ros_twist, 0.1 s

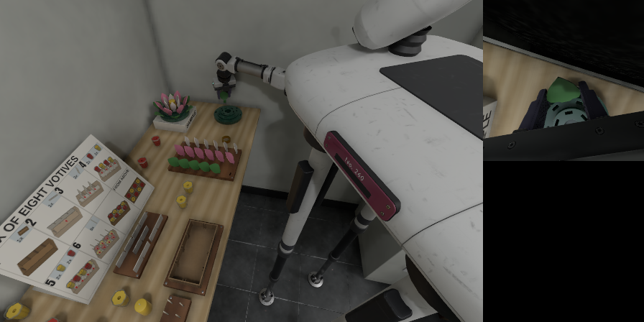R 939 170 81, 28 -1 -96, 2 -100 1, 46. Base. Camera -153 407 768, 65 -20 -74, -30 -95 0

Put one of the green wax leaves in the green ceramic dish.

twist: {linear: {x: 0.014, y: 0.002, z: -0.011}, angular: {x: -0.04, y: -0.08, z: 0.00}}
gripper: {position: 0.044}
cmd_vel: {linear: {x: 0.000, y: 0.000}, angular: {z: 0.00}}
